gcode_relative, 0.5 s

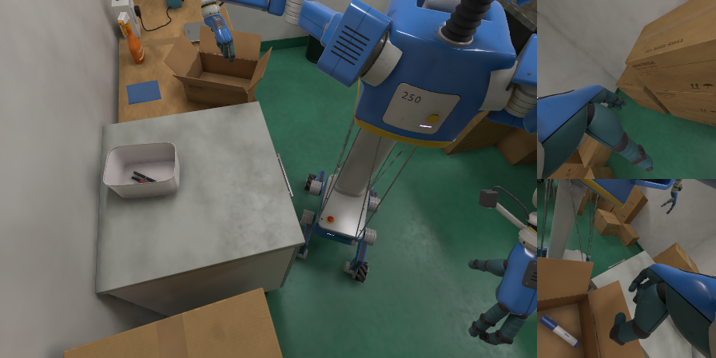R -43 -646 1063, 0 0 -100, 69 72 0, 30, tips 16 16 107, 16 78 108, 6 44 74. L 603 99 1208, 0 0 -100, -100 0 0, 96, tips 15 12 123, 21 -106 124, 4 -106 125. Base. Camera 795 -248 1731, -50 -12 -86, -30 95 4

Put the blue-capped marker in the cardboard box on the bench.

T1 G91 G1 X0.0 Y-0.3 Z-1.3 A0.0 B0.0 C0.0 S29.6
